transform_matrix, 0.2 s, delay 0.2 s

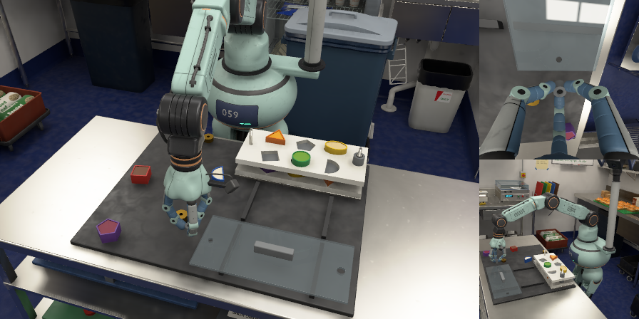R 690 83 62, 10 1 -99, 88 -46 8, 16, tips 0 -15 147, 15 9 146, -13 8 146. Base. Camera 1255 361 711, -76 -23 -61, -29 96 0
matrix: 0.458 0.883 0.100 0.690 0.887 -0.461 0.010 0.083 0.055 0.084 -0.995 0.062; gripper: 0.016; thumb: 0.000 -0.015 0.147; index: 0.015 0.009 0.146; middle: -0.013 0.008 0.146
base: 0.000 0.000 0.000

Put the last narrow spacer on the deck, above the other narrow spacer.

matrix: 0.459 0.883 0.099 0.586 0.887 -0.462 0.009 0.100 0.054 0.083 -0.995 0.102; gripper: 0.000; thumb: 0.000 -0.004 0.141; index: 0.003 0.002 0.140; middle: -0.001 0.000 0.139
